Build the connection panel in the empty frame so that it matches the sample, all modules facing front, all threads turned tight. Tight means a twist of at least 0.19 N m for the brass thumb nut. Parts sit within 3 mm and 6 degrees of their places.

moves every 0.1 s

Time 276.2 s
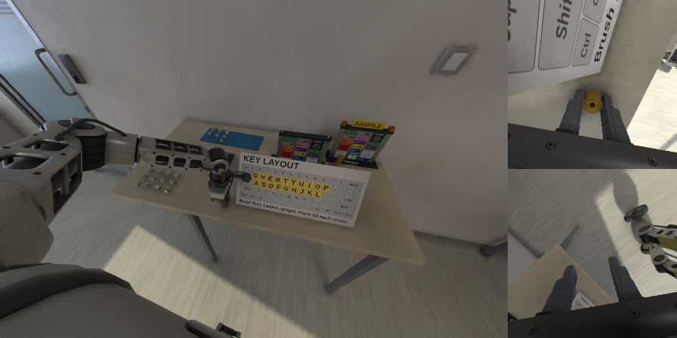C545 R611574262500600500437500422044e624529191 L473636344500600501481501402023e416547316 E519545

L500492500500499500500
L500484500500496500500
L500475500500487500500
L501469501500476500500
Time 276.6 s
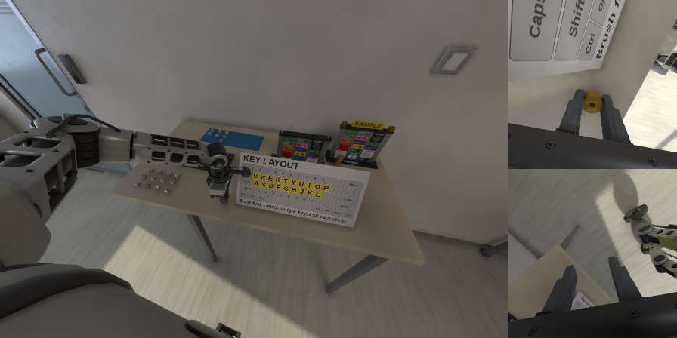C545 R611575262500600500437500422044e624529191 L473630344500600501490501401023e414544315 E519545

L500464501500467500500
L500461500500463500500e492482499
L502460500500462500500
L505462500499462500500
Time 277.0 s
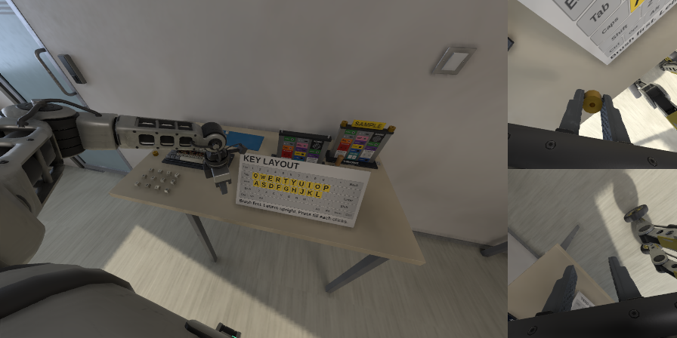C545 R611575262500600500437500423044e624529191 L473614344500600501541501409023e411538315 E519545

L509466501499461500500
L513469503500461500500
L519472503500461500500
L523475503500461500500
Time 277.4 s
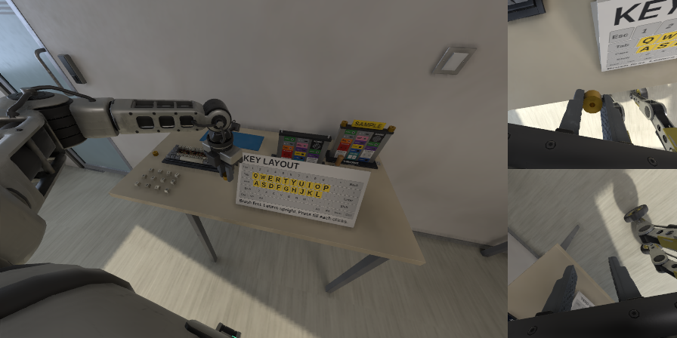C545 R611574262500600500437500422044e624529191 L479600345500600500584500446023e413534317 E519545

L527479504500461500500
L530481505500461500500
L534483506500462500500e530492512
L537485506501462500500
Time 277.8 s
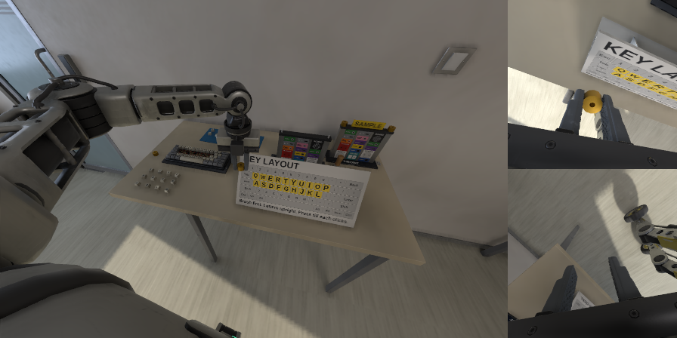C545 R611574262500600500437500422044e624529191 L492591347500600500600500500023e424532322 E519545

L538487506501461500500
L538487506500461500500
L539487506500461499500
L539487506501461499500
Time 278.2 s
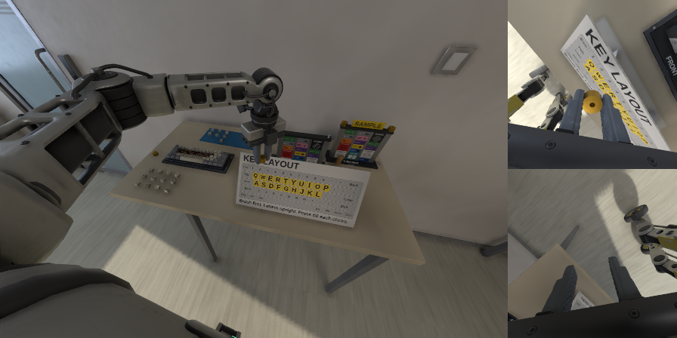C545 R611574262500600500437500422044e624529191 L508586349500600500583500555023e440530325 E519545

L539487506501461500500
L538486506500461500500
L538487506500461500500
L538487506500462500500
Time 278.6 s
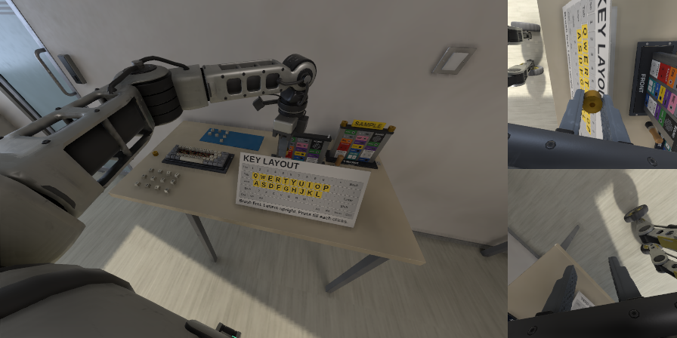C545 R611574262500600500437500422044e624529191 L525580352499600500539500592023e458527325 E519545

L535488505501466500500
L530489505501470499500
L521493504501478499500
L514496503500486500500
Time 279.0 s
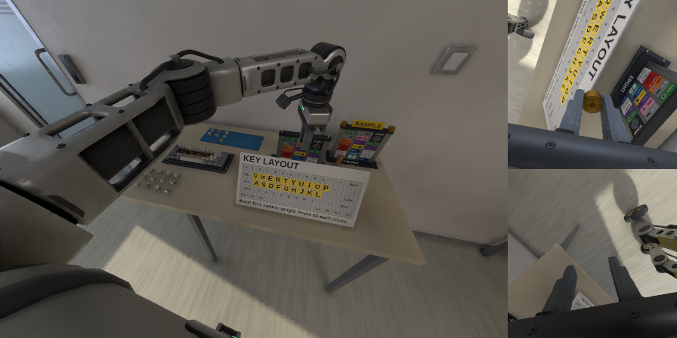C545 R611575262500600500437500422044e624529191 L538576354500600500496500600023e473525322 E519545

L507498501500493500500
L502499500
hold
hold
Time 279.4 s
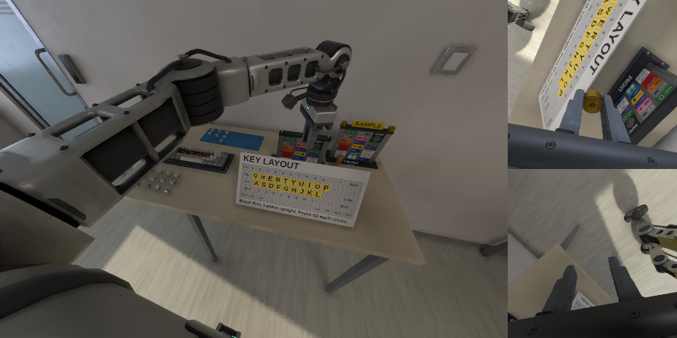C545 R611574262500600500437500422044e624529191 L540575354500600500490500600023e476524321 E519545

hold
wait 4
B504500502
B515500507
L501501502 B530500515
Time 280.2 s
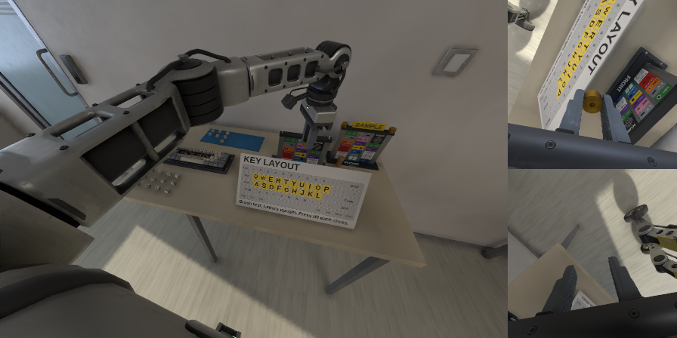C544 R611574262500600500437500423044e624529192 L540575354500600501490499600023e476524322 E519545

B543501523
L500502503 B553502528
B557502530
B557501530
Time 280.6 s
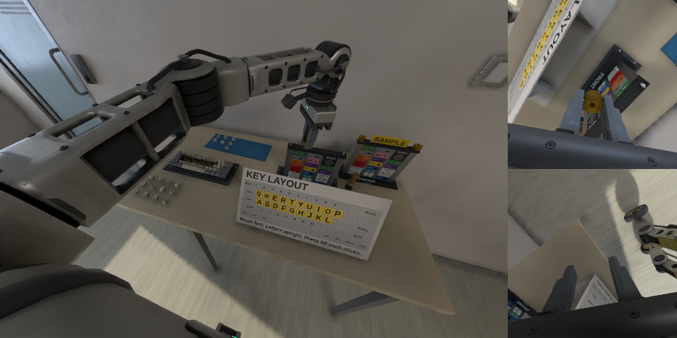C545 R611574262500600500437500422044e624529191 L539575354500600500490500600023e476524321 E519545

B551501528
R500500500 B542501523
B528501515
R499499498 L500499498 B513500507
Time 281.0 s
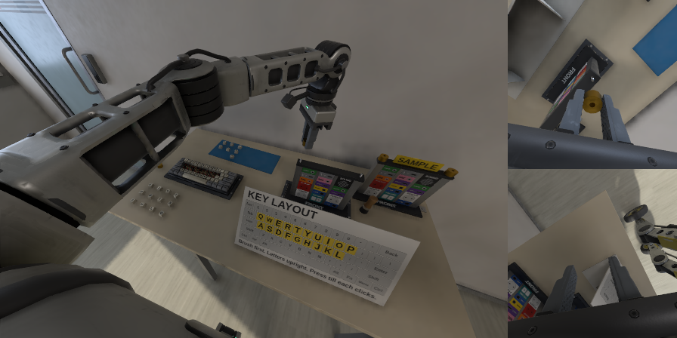C545 R611575262500600500437500422044e624529191 L539575354500600500490500600023e476524320 E519545

hold
hold
hold
hold
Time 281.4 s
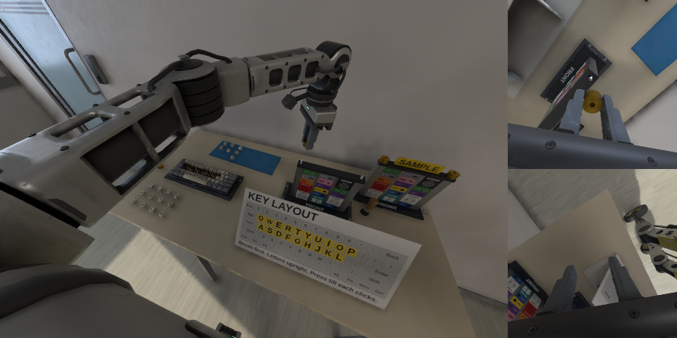C545 R611574262500600500437500423044e624529192 L540575354500600500490500600023e476524321 E519545

hold
hold
L499504497500501500500
L498509495500502500500
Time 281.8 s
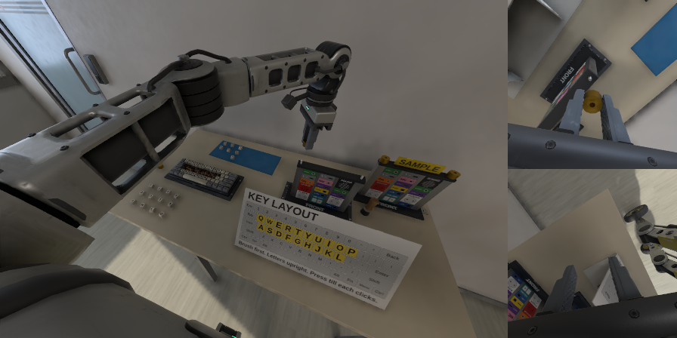C545 R611574262500600500437500422044e624529192 L539576354500600500491500600023e476525321 E519545

L498512496500502500500
L499511498
L500507499500501500500
hold
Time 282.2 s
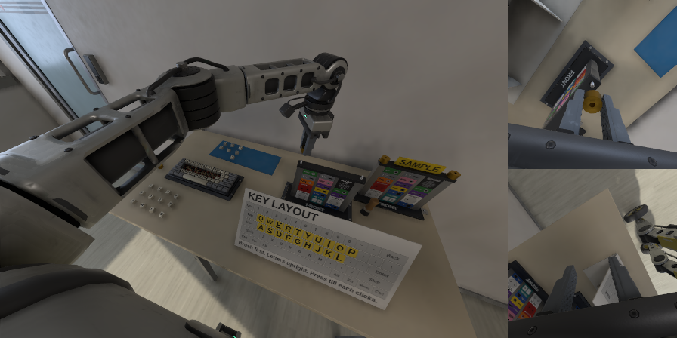C545 R611574262500600500437500422044e624529192 L539580353500600500493500600023e474527321 E519545

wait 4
L500499499
hold
hold
hold
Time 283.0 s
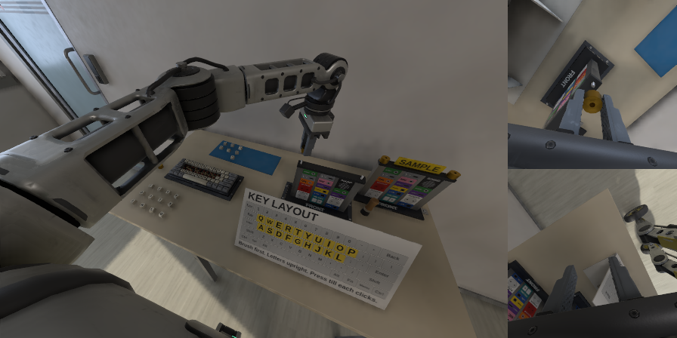C545 R611574262500600500437500422044e624529192 L539580353500600500493500600023e474527321 E519545

L499507500
L498514500
L498519500499500500500
L499519501
